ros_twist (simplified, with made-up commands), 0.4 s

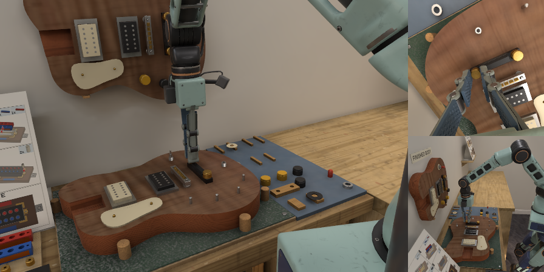R 511 231 95, 0 0 -100, -99 -16 0, 19. Base. Camera -209 281 412, 93 -11 -36, -13 -99 -5

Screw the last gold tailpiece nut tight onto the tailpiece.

twist: {linear: {x: 0.000, y: 0.000, z: 0.000}, angular: {x: 0.00, y: -0.02, z: -1.94}}
gripper: {position: 0.010}
cmd_vel: {linear: {x: 0.000, y: 0.000}, angular: {z: 0.000}}
